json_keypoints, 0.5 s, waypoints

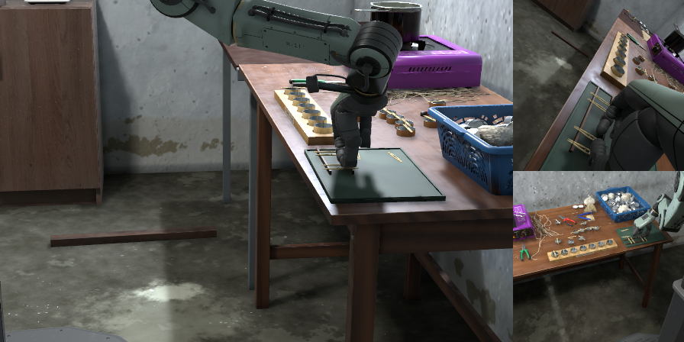R 579 -197 14, 0 0 -100, 15 99 0, 0, tips 22 43 129, 24 71 131, 8 52 89, -13 48 80. Camera 128 -1586 480, 19 93 -31, 98 -20 1
{"arm": {"points": [578.6, -197.6, 133.6, 577.4, -207.3, 13.6, 580.4, -187.5, 13.6], "thumb": [21.8, 42.7, 129.1], "index": [24.0, 70.8, 131.1], "middle": [8.1, 52.5, 89.5], "ring": [-13.4, 48.5, 79.9]}}

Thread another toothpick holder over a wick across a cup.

{"arm": {"points": [578.5, -197.4, 129.6, 577.4, -207.3, 9.6, 580.4, -187.5, 9.6], "thumb": [22.8, 48.0, 128.8], "index": [25.0, 64.8, 131.1], "middle": [8.0, 52.6, 89.7], "ring": [-13.4, 48.5, 80.0]}}
